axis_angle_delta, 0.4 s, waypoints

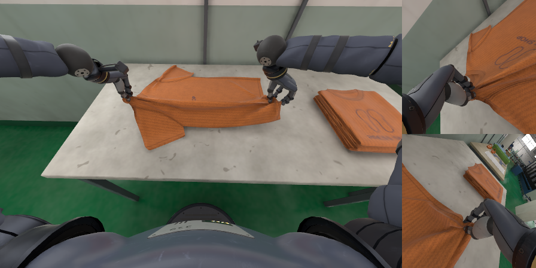R 554 -294 124, 0 0 -100, 17 -99 0, 17, tips 12 37 124, 21 50 126, 4 86 125, -13 63 122, -27 65 109. L 570 300 126, 0 0 -100, -100 3 0, 0, tips 16 -34 125, 22 -49 125, 5 -49 126, -12 -46 121, -27 -87 110. Base. Head 0 55. Camera 122 0 492, 57 0 -82, 0 -100 0

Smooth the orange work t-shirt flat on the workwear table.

right position: 2.0 0.0 3.5; rotation: 0.01 -0.10 1.00 1.7; gripper: 0.2; thumb: 0.4 1.7 -0.6; index: -0.1 -1.3 -0.5; middle: 0.0 0.0 0.0; little: 0.0 0.0 0.0
left position: 2.0 0.0 3.4; thumb: 0.4 -3.7 -1.8; index: -0.4 2.2 -1.1; middle: 0.0 1.1 -0.7; ring: 0.0 -0.1 0.0; little: -0.1 -0.1 0.0
head: -0.1 0.0
